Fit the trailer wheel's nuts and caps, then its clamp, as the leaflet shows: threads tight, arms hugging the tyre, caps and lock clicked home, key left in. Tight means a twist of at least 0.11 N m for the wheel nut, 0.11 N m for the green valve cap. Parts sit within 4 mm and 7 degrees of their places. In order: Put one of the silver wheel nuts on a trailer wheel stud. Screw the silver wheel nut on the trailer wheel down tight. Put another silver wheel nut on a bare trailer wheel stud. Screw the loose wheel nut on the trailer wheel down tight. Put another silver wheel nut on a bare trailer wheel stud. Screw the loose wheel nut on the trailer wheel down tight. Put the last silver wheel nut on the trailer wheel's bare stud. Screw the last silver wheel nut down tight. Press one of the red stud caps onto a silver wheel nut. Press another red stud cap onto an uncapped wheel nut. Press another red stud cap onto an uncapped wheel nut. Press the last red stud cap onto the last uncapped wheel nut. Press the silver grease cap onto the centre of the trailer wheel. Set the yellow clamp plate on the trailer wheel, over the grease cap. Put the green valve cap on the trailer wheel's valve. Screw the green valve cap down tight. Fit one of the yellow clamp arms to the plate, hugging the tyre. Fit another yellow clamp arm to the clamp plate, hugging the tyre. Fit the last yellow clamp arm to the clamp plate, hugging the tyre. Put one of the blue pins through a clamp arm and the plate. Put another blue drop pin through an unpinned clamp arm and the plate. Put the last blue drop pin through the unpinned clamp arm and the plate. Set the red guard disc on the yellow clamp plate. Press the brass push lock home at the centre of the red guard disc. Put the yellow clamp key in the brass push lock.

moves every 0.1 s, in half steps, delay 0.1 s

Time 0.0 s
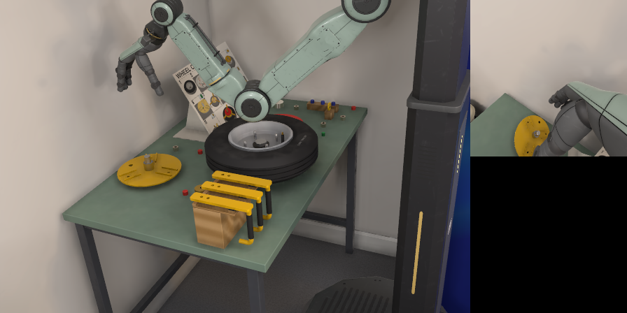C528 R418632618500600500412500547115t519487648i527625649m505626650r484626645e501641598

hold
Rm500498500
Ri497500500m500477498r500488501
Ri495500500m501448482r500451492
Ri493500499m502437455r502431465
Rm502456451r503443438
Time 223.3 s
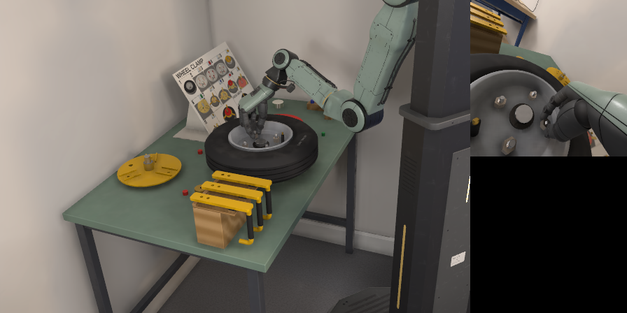C528 R500696662500600500402500482000t509544649i532567650m508554584r487550574e579659605

Rt512509497i495493497
Rt512510497i495492497
Rt511511497i495491497
Rt510512496
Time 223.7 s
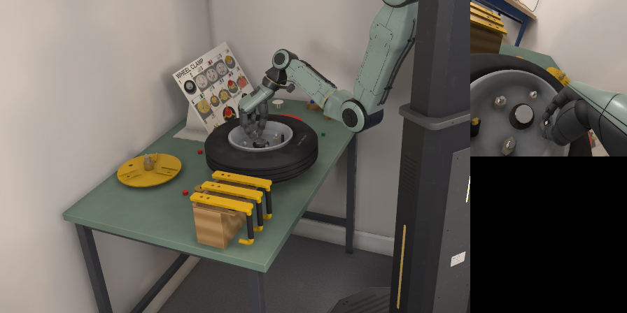C528 R500696662500600500402500482004t516540649i525571650m508554584r487550574e578659605

Rt505500499i497501500
Rt503498499i499503500
Rt502496500i499505500
Rt499497500i501504500
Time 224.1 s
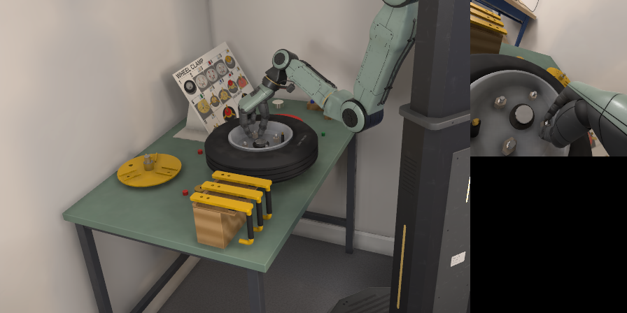C528 R500696662500600500402500482007t521538649i521574650m508554584r487550574e578659605

Rt493499500i507501500
Rt486504500i512497500
Rt485507500i513493500
Rt491508499i508493499
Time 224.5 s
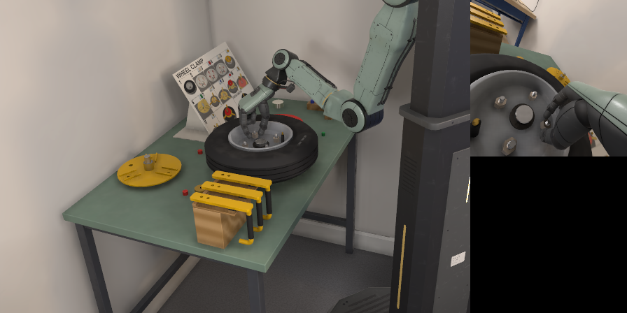C528 R500696662500600500402500482010t514536649i528576651m508554584r487550574e579659605

Rt500509499i501492498
Rt507511499i496490497
Rt510511499i495489497
Rt510507500i496494499
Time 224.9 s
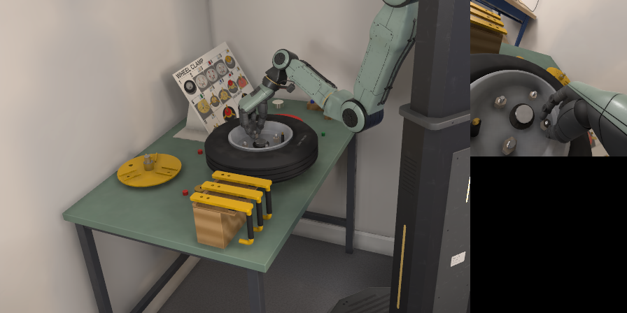C528 R500696662500600500402500482000t507545648i534566649m508554584r487550574e579659605

Rt510507499
Rt511507498i496494497
Rt511508498i495494497
Rt512508497i494494497
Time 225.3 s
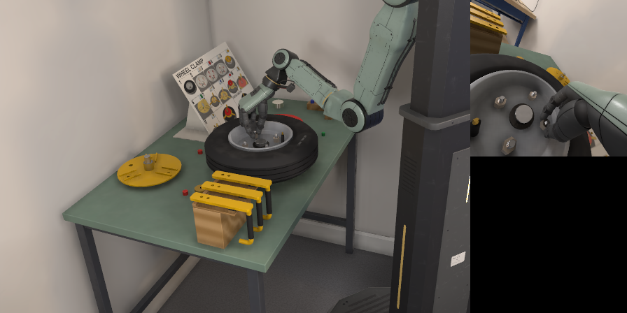C528 R500696662500600500402500482000t510543649i531567650m508554584r487550574e578659605

Rt512509497i494493497
Rt512511497i495492497
Rt511512496
Ri498490497
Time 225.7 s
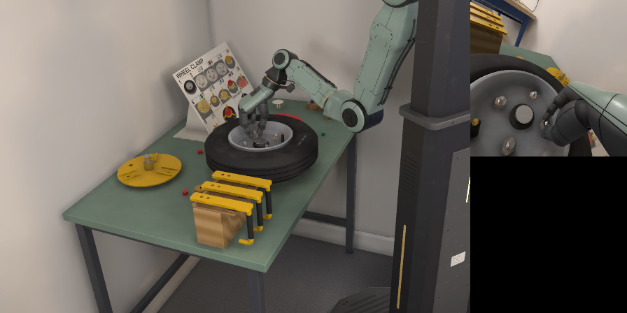C528 R500696662500600500402500482004t517539649i523572650m508554584r487550574e578659605

Rt504500499i498502500
Rt502496500i499505500
hold
Rt495498500i504503500
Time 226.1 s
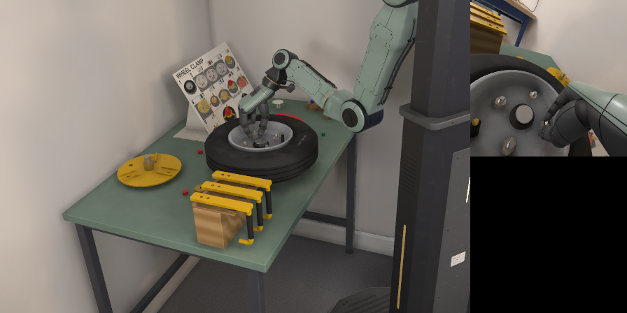C528 R500696662500600500402500482007t522538649i521575650m508554584r487550574e579659605

R500500500t488501500i510499500
Rt485506500i514495500
Rt488507500i511493500
Rt496509499i504492499
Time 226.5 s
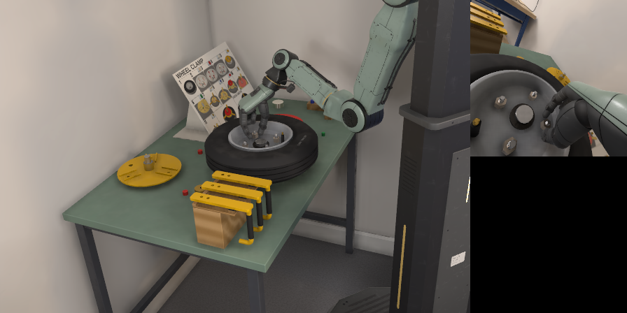C528 R500696662500600500402500482008t510537649i532575650m508554584r487550574e579659605

Rt504510499i497490498
Rt509511499i494489497
R500500500t511508499i495493498
Rt510507499
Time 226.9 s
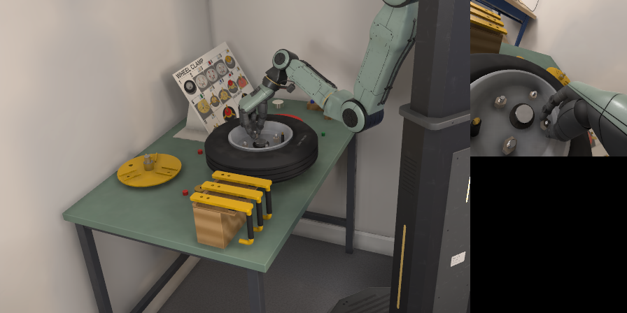C528 R500696662500600500402500482000t507545649i534565649m508554584r487550574e579659605

Rt510507499i496494498
Rt511507498i496494497
Rt512508497i495494496
Rt512509497i494493497
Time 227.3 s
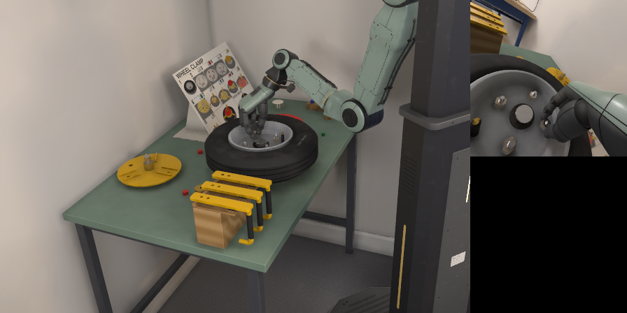C528 R500696662500600500402500482000t510543649i531568650m508554584r487550574e579659605

Rt512510497i495492497
Rt511511497i496491497
hold
Rt504500499i497501500
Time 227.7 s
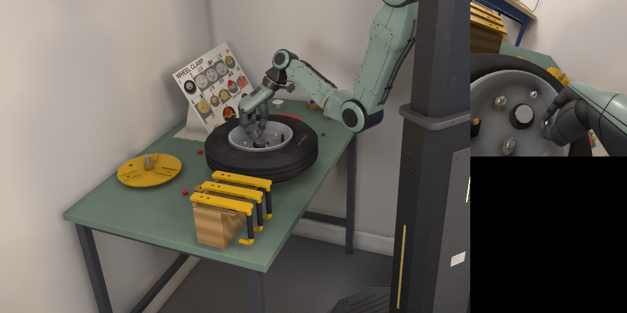C528 R500696662500600500402500482004t518540649i524572650m508554584r487550574e579659605

Rt503497499i499503500
Rt502496499i499505499
Rt498497500i502503500
Rt491500500i508501500
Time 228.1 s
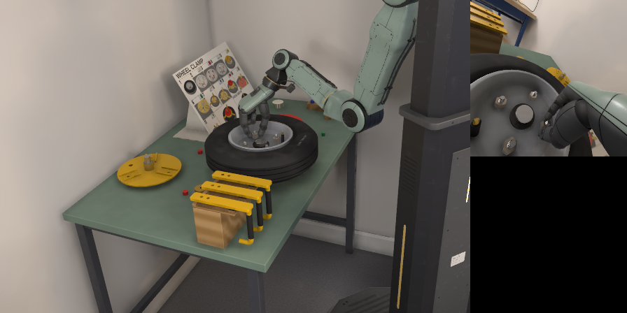C528 R500696662500600500402500482009t522537648i521575650m508554584r487550574e579659605

Rt486504500i513496500
Rt486508500i513493500
Rt493508500i507492500
Rt501509500i499491499
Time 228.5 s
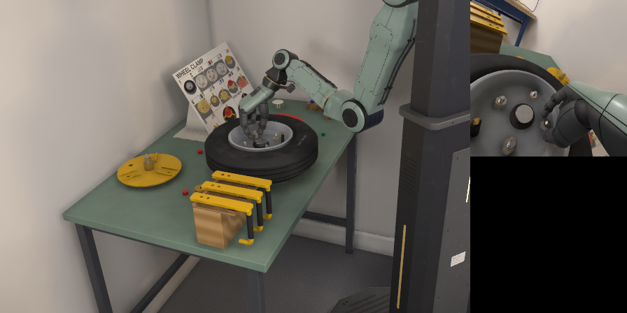C528 R500696662500600500402500482005t508539649i534573650m508554584r487550574e579659605

Rt507511499i494489497
Rt509511498i494490496
Rt510507499i496494498
Rt511506499
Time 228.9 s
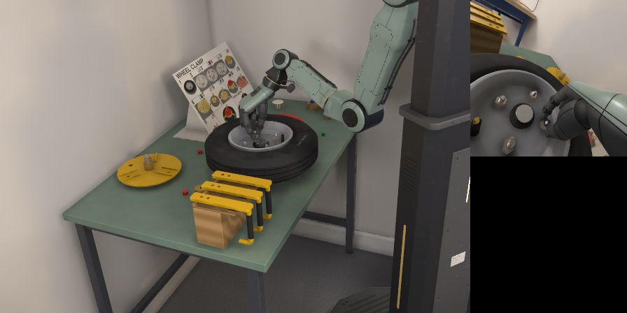C528 R500696662500600500402500482000t507545649i533566650m508554584r487550574e579659605

Rt511507498i496494497
Rt511508498i495494497
Rt511509497i494493497
Rt512510497i495492497
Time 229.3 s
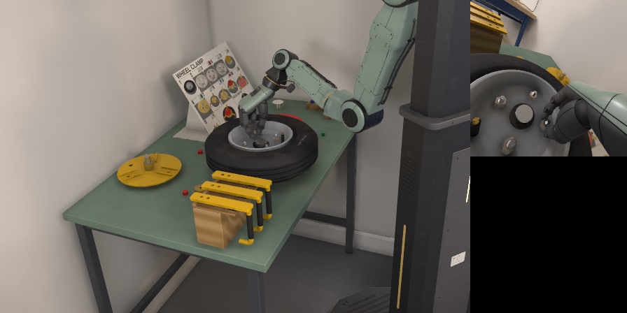C528 R500696662500600500402500482000t511542649i530569650m508554584r487550574e579659605

Rt511511496i495491496
Rt511512496
Ri499490497
Rt503499500i499502500
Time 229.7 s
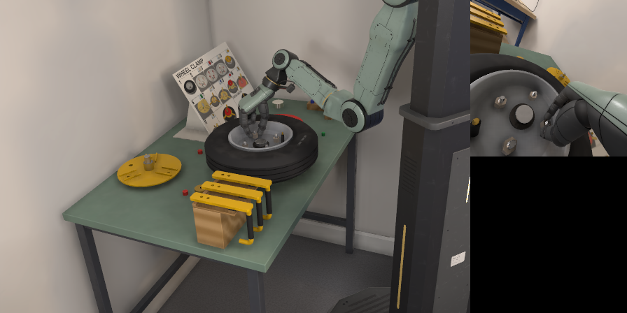C528 R500696662500600500402500482005t519540649i522572650m508554584r487550574e579659605

Rt501496500i499505500
Rt499496500i500504500
Rt494498500i505502500
Rt488502500i511498500
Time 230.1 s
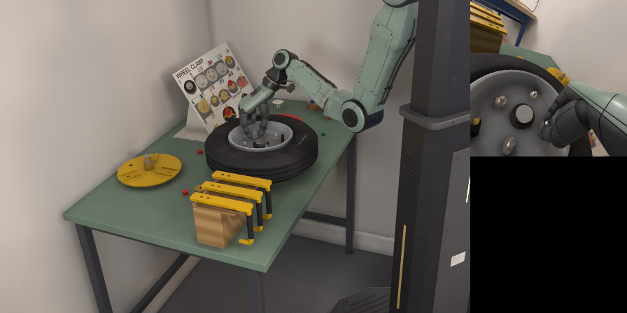C528 R500696662500600500402500482010t522536649i521577650m508554584r487550574e579659605

Rt485506500i513494500
Rt490508499i510492499
Rt498509499i503492499
Rt506510499i497490498
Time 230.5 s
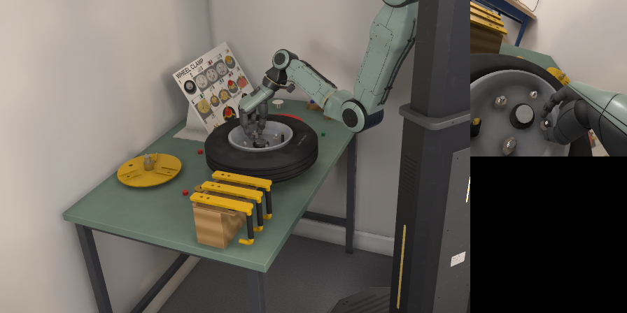C528 R500696662500600500402500482003t506541649i536571650m508554584r487550574e579659605

Rt509511499i494489497
Rt510507499i495493498
Rt510507499i496494498
Ri496494498
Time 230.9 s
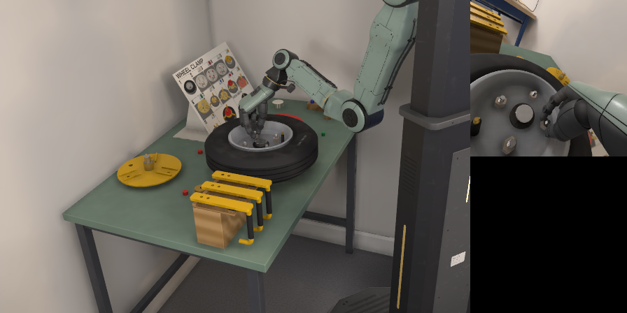C528 R500696662500600500402500482000t508544649i533566650m508554584r487550574e579659605

Rt510508498i495494497
Rt512508497i495494496
Rt512509497i494493497
Rt512510497i495492497
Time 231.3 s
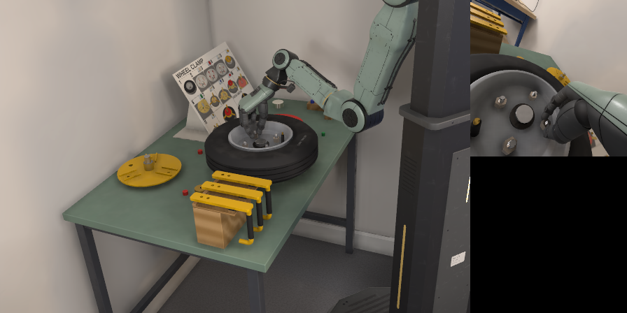C528 R500696662500600500402500482002t512541649i528570650m508554584r487550574e579659605

R500500500t511511497i496491497
Rt509512496
Rt504500499i498501500
Rt503497499i499504500
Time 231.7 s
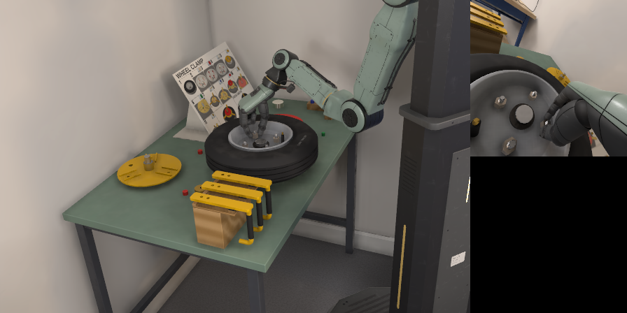C528 R500696662500600500402500482005t520539649i522573650m508554584r487550574e579659605

Rt501496500i499505500
Rt497497500i503503500
Rt490500500i509500500
Rt485505500i513495500
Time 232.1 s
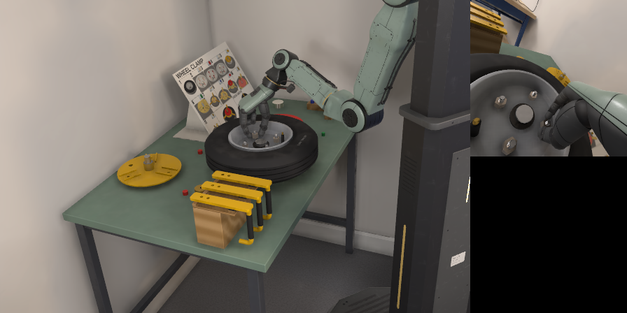C528 R500696662500600500402500482011t520535649i523577650m508554584r487550574e579659605

Rt486508500i512493500
Rt494508499i505492499
Rt503510499i498491498
Rt509511499i495489497
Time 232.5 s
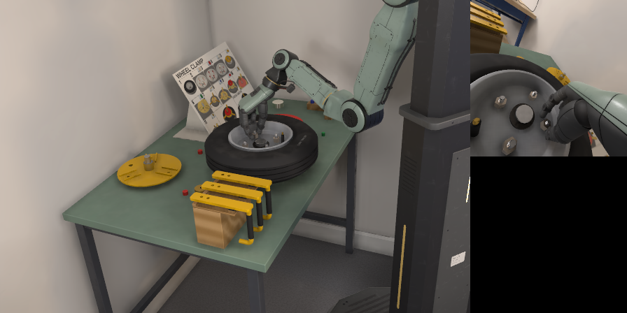C528 R500696662500600500402500482001t505542649i536570650m508554584r487550574e579659605

Rt511508500i495492498
Ri496494498
Rt510507499i496494498
Rt511507498i496494497
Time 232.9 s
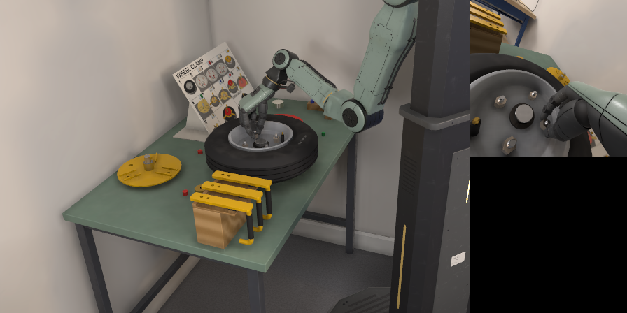C528 R500696662500600500402500482000t509544649i532567650m508554584r487550574e579659605

Rt511508497i495494497
Rt512509497i495493497
Rt512510497i495492497
Rt511511496i495491496
